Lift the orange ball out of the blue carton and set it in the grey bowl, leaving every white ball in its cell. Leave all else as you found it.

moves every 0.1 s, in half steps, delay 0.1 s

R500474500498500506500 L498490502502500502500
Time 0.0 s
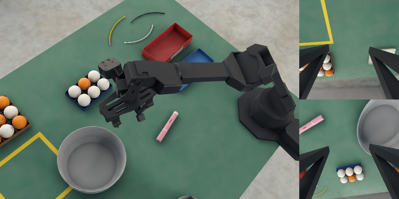C561 R517702340502600500425501434066 L418704287501600499425500434066

R495470512499496510500
R486462529499488516500
R475462552499476522500
R466462570500468526496
R462462576502462530500
R460466576502460530500
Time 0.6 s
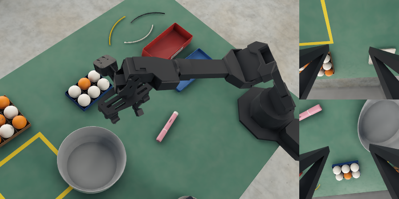C561 R514704345497600501433499426066 L418704287501600499425500434066

R464468570502458532500
R466466564502458532500
R467462560502458532500
R465460554502458532496
R465460552502456532500
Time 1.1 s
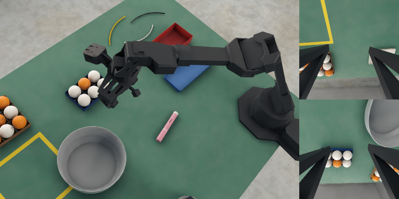C561 R506707359482598499461492408059 L418704287501600499425500434066

R465462554502456532496
R463480556502458528500
R461504558501458524500
R455514561501458522500
R451520561503458524500
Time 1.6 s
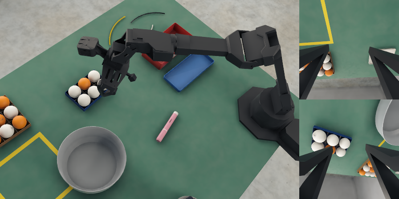C561 R500709368471595494490490401054 L418704287501600499425500434066

R446530565503460522500
R438530568501462524500
R438532562501470520500
R443536547
R453530527
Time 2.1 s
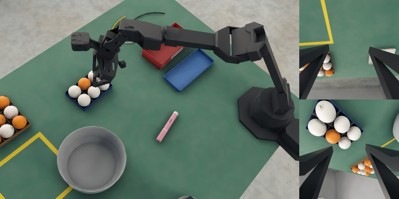C561 R490717380463592486519493402054 L418704287501600499425500434066

R465520510498498508500
R474504504
R482492501
hold
hold
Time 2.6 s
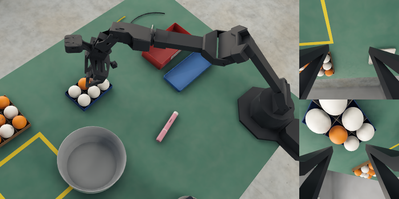C561 R485725382462591484522492403054 L418704287501600499425500434066

R490480505
R489488511504498508500
R487500519508496508500
R483516523510496507500
R481528523508496506500
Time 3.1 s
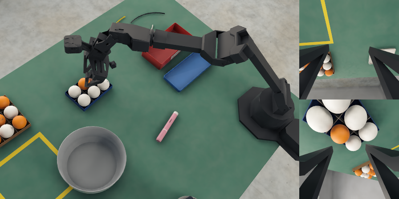C561 R484727384461591486524495403054 L418704287501600499425500434066

R481530517
R479522509
R478510503
R480502501
hold
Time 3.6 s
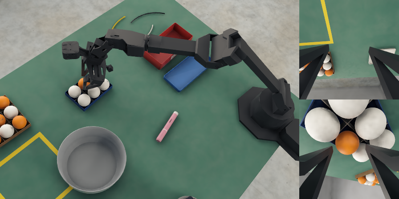C561 R482735386462591487525497403054 L418704287501600499425500434066

hold
R488480499
hold
R488478499502500508497
hold
R490478499
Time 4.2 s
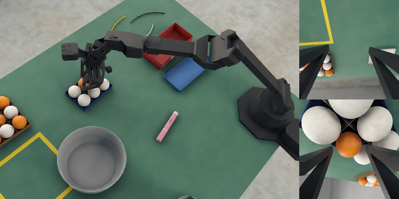C561 R482736386461591487525497403054 L418704287501600499425500434066

hold
hold
R494478498500500504497
hold
R494478498500500504497
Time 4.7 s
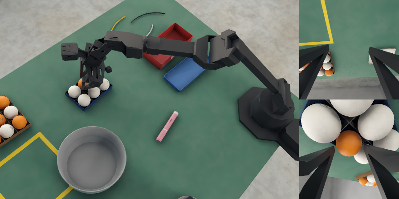C561 R481736386460591488525498403048 L418704287501600499425500434066

hold
R494478498500500504497
hold
R494478498500500504497
hold
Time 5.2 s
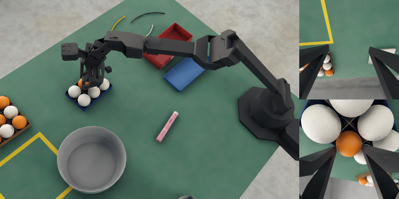C561 R482736386461591488525498403040 L418704287501600499425500434066

R494478498500500504497
hold
hold
R492478498500500506497
hold
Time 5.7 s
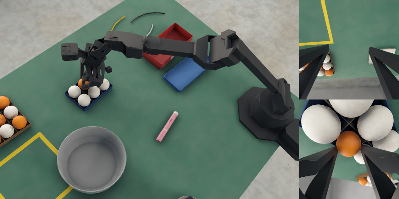C561 R482736386461591488525498403036 L418704287501600499425500434066

R492472498
R492442496500500508497
R490406495501500512500
R492380494
R494358494
R499340490
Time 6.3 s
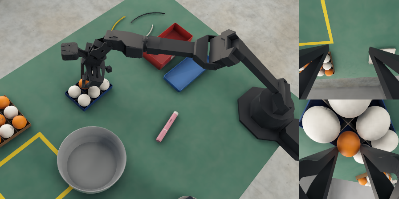C561 R482734386462592488525497403035 L418704287501600499425500434066

R505336484
R509352481
R509374481501500514500
R507398488
hold
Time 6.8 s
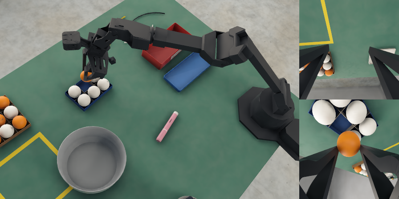C561 R484719383460591488525498403035 L418704287501600499425500434066

hold
hold
R503432480
R506424458
R511414421
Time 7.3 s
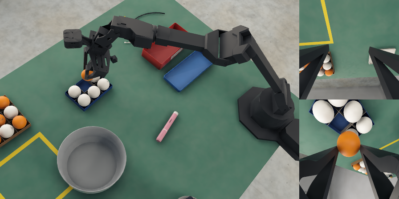C561 R485717382461591488524497403035 L418704287501600499425500434066

R518408391
R524406368
R530410358
R533422354
R535436354
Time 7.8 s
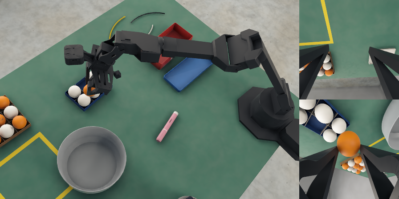C561 R489712361461591488524498403035 L418704287501600499425500434066

R531462352500498506500
R527486352504496500500
R526508354506494496500
R520536363508494494500
R509574387508494492500
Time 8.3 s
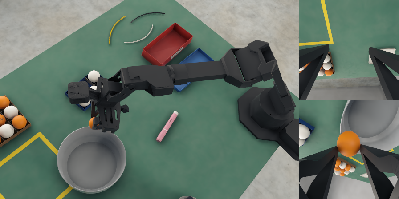C561 R495713334463592490525499403035 L418704287501600499425500434066

R497594418508494492500
R485590451508494494500
R478576473
R479550485502496500500
R481528489
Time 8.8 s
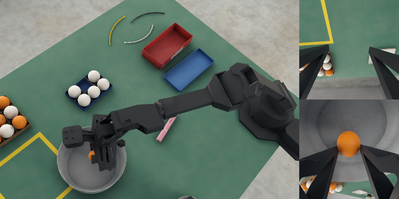C561 R495733321471595494529503404035 L418704287501600499425500434066

R483508491500498504500
hold
hold
hold
R496488494498500504519
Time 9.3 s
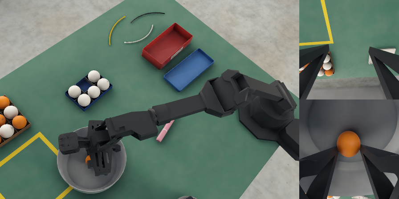C561 R493737321471595494529503404035 L418704287501600499425500434066

hold
R496486496
hold
R498478496
R504442498498500504500
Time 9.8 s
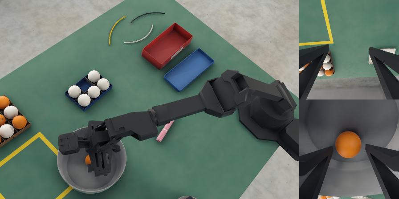C561 R493737320470595494529503404054 L418704287501600499425500434066

R510398499496500508500
R514352499
R516306499495500514500
R520292501
R522294501
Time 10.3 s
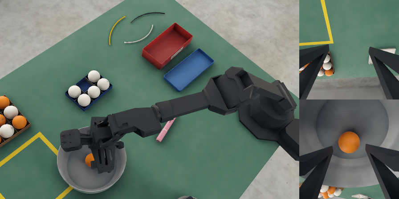C561 R496729321472596495529504404054 L418704287501600499425500434066

R520318503
R518346503
R512380501
R506404500495498512500
hold
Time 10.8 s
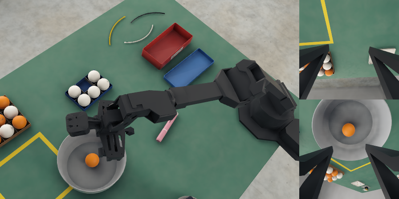C561 R500708322471596495529504404054 L418704287501600499425500434066

hold
hold
hold
hold
hold
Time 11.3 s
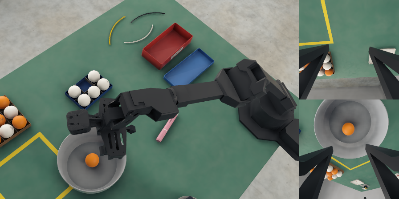C561 R500707322471596495529503404054 L418704287501600499425500434066

hold
hold
hold
hold
hold
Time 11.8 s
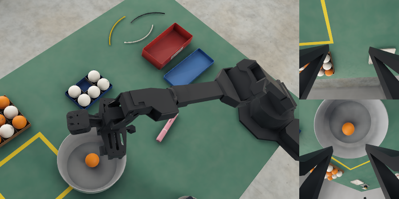C561 R500707322471596494529503404054 L418704287501600499425500434066

done
